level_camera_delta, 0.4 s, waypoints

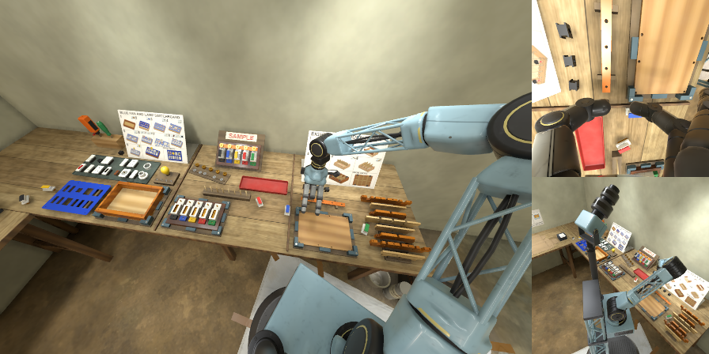R 218 738 480, -1 99 -11, -17 -11 -98, 29, tips 0 -27 158, 30 124 157, 0 25 160, -30 125 157. Base. Head 35 52. Camera 864, 0 79 61, 100 0 0

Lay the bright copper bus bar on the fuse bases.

R584520509499500500499t500501500i500500501m500500500r500500500 B500500500 E499500
